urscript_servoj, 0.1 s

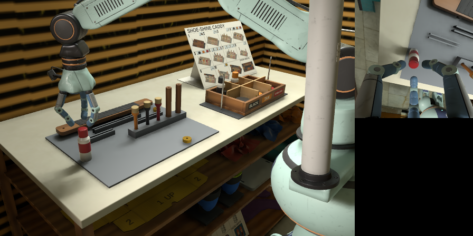R joints -39 46 65 -5 63 143, 480 395 136, -1 0 -100, -22 -98 0, 40, tips 0 -28 146, 24 14 146, -24 14 147. Torso joints 271. Base. Camera -281 782 527, 64 -64 -43, -70 -71 2
servoj([-0.6753, 0.8044, 1.1385, -0.0948, 1.0955, 2.5020])
rq_move(183)
set_thumb([0.000, -0.028, 0.146])
set_index([0.024, 0.014, 0.146])
set_middle([-0.024, 0.014, 0.147])
set_torso([0.271])
set_base([0.000, 0.000, 0.0000])

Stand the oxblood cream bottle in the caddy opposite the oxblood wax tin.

servoj([-0.6738, 0.8083, 1.1398, -0.0946, 1.0902, 2.5010])
set_index([0.025, 0.014, 0.146])
set_base([0.000, 0.000, 0.0005])
